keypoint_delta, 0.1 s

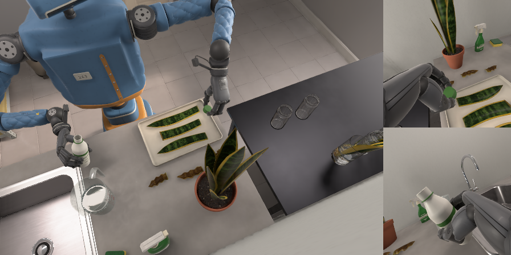R -430 865 334, 85 33 -41, -30 -33 -89, 37, tips 16 17 123, 26 69 125, 6 73 125, -15 76 121. L 56 793 496, -34 93 -14, -45 -3 89, 23, tips 16 -24 123, 25 -65 125, 6 -62 124, -14 -43 56. Camera 1134, -1 89 46, 100 1 0

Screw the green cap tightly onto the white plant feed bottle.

R500499500495496487504506514t503531492i499482495m500489497r500497500 L459477472513503481497499506t503477494i499514496m500509496r500500500
